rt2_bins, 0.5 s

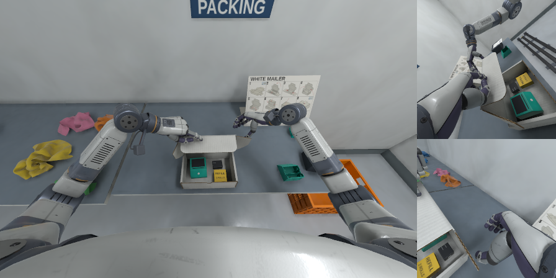R 539 -150 993, -14 40 -91, 87 49 9, 60, tips 15 9 124, 21 84 125, 4 84 126, -12 85 121, -27 84 111. L 455 94 1034, 18 -18 -97, -19 96 -22, 0, tips 32 -78 94, 29 -111 121, 5 -40 64, -10 -38 59, -22 -37 54. Base. Head 0 53. Camera 123 0 1485, 60 0 -80, 0 -100 0

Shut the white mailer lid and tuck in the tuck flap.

0 101 127 127 137 114 112 95 128 128 128 128 128 128 128 128 128 128 128 128 128 128 128 128 128 128 128 128 128 255 128 128 128 128 129 128 128 128 128 128 128 128 128 128 128 128 128 128 128 128
